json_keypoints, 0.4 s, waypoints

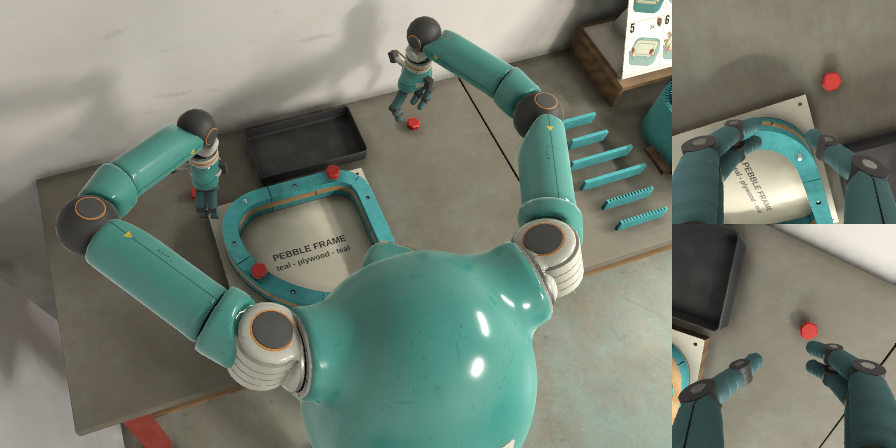R 598 -268 113, 0 1 -100, 41 -91 -1, 48, tips 0 -33 145, 12 32 147, -12 32 147. L 489 232 123, 0 0 -100, 93 -36 0, 48, tips 0 33 145, 12 -32 147, -12 -32 147. Base. Camera -313 289 1325, 47 -20 -86, -33 -94 4
{"right": {"points": [597.9, -268.9, 232.7, 584.1, -237.3, 112.9, 611.7, -299.0, 112.5], "thumb": [0.0, -32.6, 145.2], "index": [11.5, 32.1, 147.0], "middle": [-11.5, 32.1, 146.7]}, "left": {"points": [489.0, 232.3, 242.8, 520.3, 220.1, 122.7, 457.0, 244.2, 122.9], "thumb": [0.0, 32.7, 145.4], "index": [11.5, -32.0, 146.7], "middle": [-11.5, -32.4, 147.0]}, "base": [0.0, 0.0, 0.000]}

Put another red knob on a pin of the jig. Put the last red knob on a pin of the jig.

{"right": {"points": [613.4, -305.9, 198.5, 589.0, -282.5, 78.5, 638.8, -327.8, 78.4], "thumb": [0.0, -32.7, 145.2], "index": [11.5, 32.0, 147.0], "middle": [-11.5, 32.2, 146.7]}, "left": {"points": [538.5, 245.9, 234.8, 572.0, 252.6, 114.9, 505.3, 239.6, 114.7], "index": [11.5, -32.6, 146.6], "middle": [-11.5, -32.2, 146.9]}, "base": [0.0, 0.2, 0.000]}
